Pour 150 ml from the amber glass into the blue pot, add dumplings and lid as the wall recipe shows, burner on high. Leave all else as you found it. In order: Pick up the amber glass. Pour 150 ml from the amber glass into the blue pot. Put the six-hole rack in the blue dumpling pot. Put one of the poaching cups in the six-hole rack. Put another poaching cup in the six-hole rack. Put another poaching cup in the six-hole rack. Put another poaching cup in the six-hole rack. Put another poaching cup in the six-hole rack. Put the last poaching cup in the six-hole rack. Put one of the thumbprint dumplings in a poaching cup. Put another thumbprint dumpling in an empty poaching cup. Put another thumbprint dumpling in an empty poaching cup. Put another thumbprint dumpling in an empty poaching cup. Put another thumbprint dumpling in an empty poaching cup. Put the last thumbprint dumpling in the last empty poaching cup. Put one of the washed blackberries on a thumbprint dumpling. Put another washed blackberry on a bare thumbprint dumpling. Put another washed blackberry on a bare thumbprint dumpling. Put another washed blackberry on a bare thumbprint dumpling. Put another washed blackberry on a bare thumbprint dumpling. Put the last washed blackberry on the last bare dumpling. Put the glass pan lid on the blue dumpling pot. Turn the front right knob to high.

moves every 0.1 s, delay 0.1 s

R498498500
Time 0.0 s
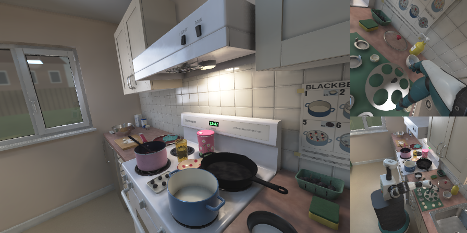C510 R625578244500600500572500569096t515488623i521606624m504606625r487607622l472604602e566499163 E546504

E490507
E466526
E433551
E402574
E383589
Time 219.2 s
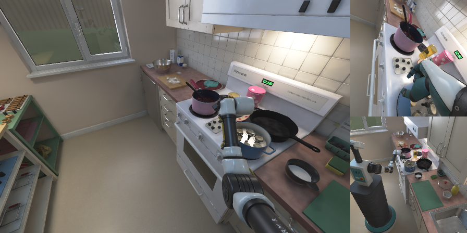C538 R567624389500600500513500599019t515523624i515571626m507543574r490540566l479539560e547607295 E502538

B531524482
B536527479
B540529476
B543531474
B544533473
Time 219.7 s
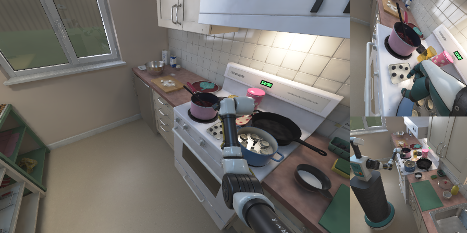C538 R568624389500600500513500599019t515523624i515571626m507543574r490540566l479539560e550607292 E502538

B545534473
B545533473
B543532474
B541530476
B538528478
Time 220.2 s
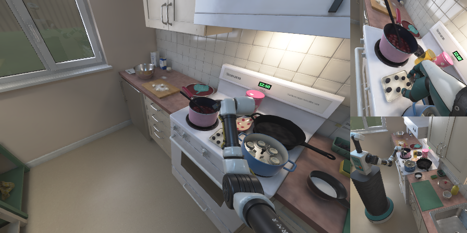C539 R568624389500600500513500599019t515523624i515571626m507543574r490540566l479539560e550607291 E502538

B533525480
B527520483
B521516487
B515511491
B508506495
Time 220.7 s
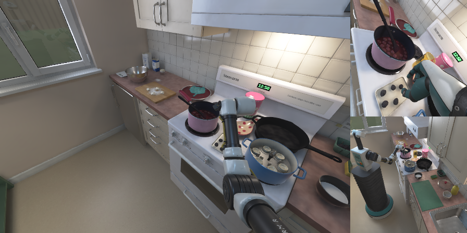C539 R568624388500600500513500599019t515523624i515571626m507543574r490540566l479539560e550607292 E502538

hold
hold
hold
hold
hold
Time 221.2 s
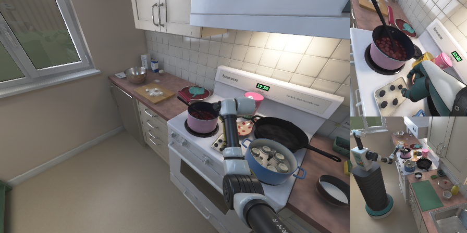C538 R568624389500600500513500599019t515523624i515571626m507543574r490540566l479539560e549607294 E502538

hold
hold
hold
hold
hold
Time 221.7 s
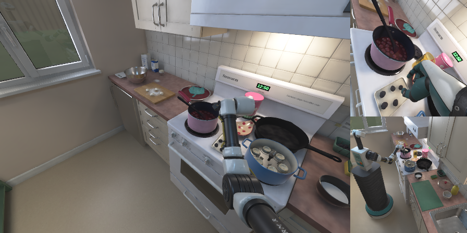C538 R568624389500600500513500599019t515523624i515571626m507543574r490540566l479539560e549607294 E502538

R500512500
R501527501500499500500
R502544500
R502550500
R501549499
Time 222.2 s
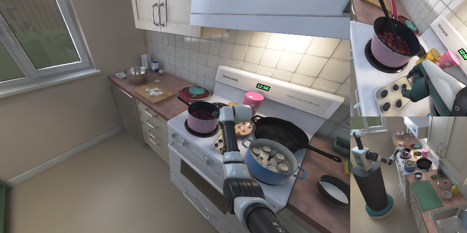C538 R569635389500600500512500599019t515523624i515571626m507543574r490540566l479539560e549610292 E502538

R500540499
R499531499
R499522499
R499511499
R499503499
